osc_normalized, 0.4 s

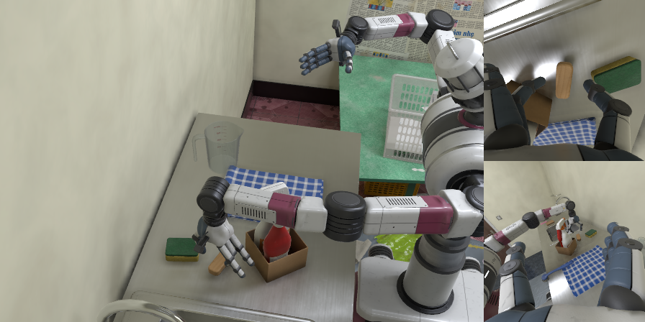R 481 -203 386, 33 94 -7, 91 -34 -24, 126, tips 0 -75 145, 23 74 147, 0 74 147, -23 74 147. L 709 335 83, 0 0 -100, 94 -35 0, 62, tips 0 41 145, 23 -100 132, 0 -38 146, -23 -101 131. Camera 479 1311 1317, 12 -74 -66, -98 -18 2

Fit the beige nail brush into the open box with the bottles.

[0.000, 0.000, 0.000, 0.000, 0.000, 0.000, -1.00, 0.000, 0.000, 0.000, 0.000, 0.000, 0.000, 0.000, 0.000, 0.000, 0.000, 0.000, 0.000, -0.001, 0.000, -0.236, 0.000, 0.000, 0.000, 0.26, 0.000, -0.028, 0.000, 0.000, 0.000, 0.000, 0.000, 0.030, 0.000, 0.000, 0.000, 0.000]
